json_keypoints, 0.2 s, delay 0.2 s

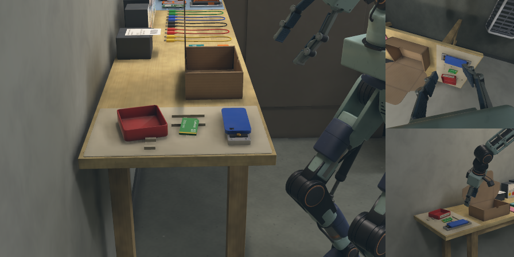R 437 62 196, 37 -37 -85, 10 93 -36, 74. Camera 1170 873 524, -45 -77 -44, -86 51 -1
{"arm": {"points": [393.0, 106.7, 297.6, 432.9, 18.4, 212.7, 442.1, 105.3, 178.5]}}

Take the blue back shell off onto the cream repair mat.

{"arm": {"points": [422.0, 52.9, 296.5, 432.4, -1.9, 180.4, 489.4, 72.2, 188.5]}}
